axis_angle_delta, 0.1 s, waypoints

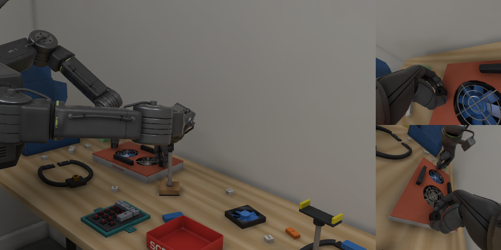R 589 -29 46, -1 -1 -100, 17 99 -1, 19, tips 12 24 105, 20 55 105, 5 55 105, -9 35 47, -18 35 43. L 544 204 46, 0 -1 -100, -51 -86 1, 18, tips 13 -23 104, 20 -54 105, 4 -55 105, -8 -35 47, -18 -35 43. Base. Camera -202 -1167 629, 59 75 -31, 79 -61 3

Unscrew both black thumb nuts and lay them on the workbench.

right position: -0.1 0.2 0.1; rotation: 0.12 -0.05 0.99 3.4; gripper: 0.4; thumb: 0.0 1.5 -0.4; index: -0.1 -0.7 -0.2; middle: 0.0 -0.7 -0.2; ring: 0.0 0.0 0.0; little: 0.1 -0.1 0.1
left position: 0.0 0.2 0.3; rotation: 0.19 0.07 0.98 4.4; gripper: 0.3; thumb: 0.1 -1.3 -0.4; index: -0.1 0.7 -0.2; middle: 0.0 0.6 -0.2; ring: 0.0 0.1 0.1; little: 0.0 0.0 0.0
base: 0.0 0.0 0.0
